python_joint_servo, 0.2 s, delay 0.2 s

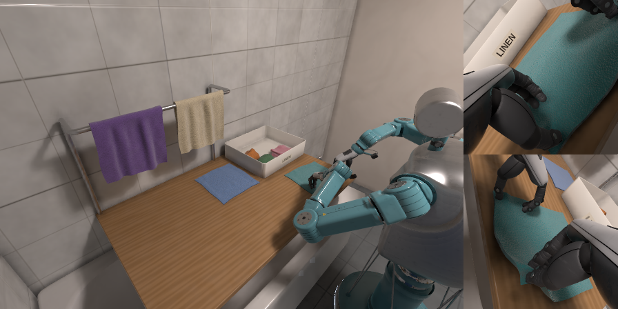R joints 94 47 -87 133 59 -63 47, 435 -77 52, -5 2 -100, 71 70 -2, 2, tips 15 34 126, 22 51 126, 4 51 127. L joints 60 36 -61 135 29 -94 58, 451 90 17, 3 -1 -100, -95 31 -3, 48, tips 15 -15 124, 21 -78 125, 4 -78 125. Torso joints 184. Base. Camera 24 974 762, 67 -53 -51, -63 -78 -1
right.servo_j([1.649, 0.819, -1.518, 2.319, 1.029, -1.104, 0.823])
right.gripper.move(0.002)
right.move_thumb(0.015, 0.034, 0.126)
right.move_index(0.022, 0.051, 0.126)
right.move_middle(0.004, 0.051, 0.127)
left.servo_j([1.049, 0.629, -1.067, 2.365, 0.508, -1.649, 1.013])
left.gripper.move(0.048)
left.move_thumb(0.015, -0.015, 0.124)
left.move_index(0.021, -0.078, 0.125)
left.move_middle(0.004, -0.078, 0.125)
torso.move(0.184)
base.move(0.000, 0.000, 0.000)

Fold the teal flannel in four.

right.servo_j([1.650, 0.819, -1.518, 2.319, 1.030, -1.104, 0.822])
right.gripper.move(0.000)
right.move_thumb(0.016, 0.049, 0.121)
right.move_index(0.020, 0.044, 0.123)
right.move_middle(0.005, 0.045, 0.124)
left.servo_j([1.053, 0.623, -1.066, 2.345, 0.510, -1.638, 1.004])
left.gripper.move(0.035)
left.move_thumb(0.015, -0.021, 0.124)
left.move_index(0.021, -0.071, 0.125)
left.move_middle(0.004, -0.071, 0.125)
